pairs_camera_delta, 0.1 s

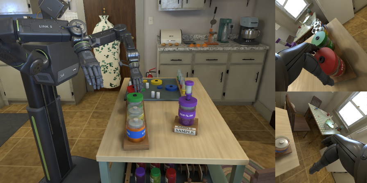R -161 -38 762, 3 92 40, 55 32 -77, 81, tips 13 -10 103, 18 89 104, 3 90 105, -11 90 102, -24 88 86. L -18 -23 1212, 2 91 41, -24 -39 89, 81, tips 13 17 100, 18 -95 101, 4 -96 102, -10 -96 99, -22 -89 85. Base. Camera 1447, -2 -92 -39

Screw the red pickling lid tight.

R: position x=+0 y=+0 z=+0 rotation rx=-0.1 ry=+0.0 rz=+0.0 | L: position x=-1 y=+0 z=-2 rotation rx=-1.1 ry=-22.1 rz=-9.4 thumb thumb_x=+0 thumb_y=+0 thumb_z=+0 index index_x=+0 index_y=+0 index_z=+0 middle middle_x=+0 middle_y=+0 middle_z=+0 little little_x=-1 little_y=-3 little_z=-2 | base forward=+0 left=+0 turn_left=+0.0
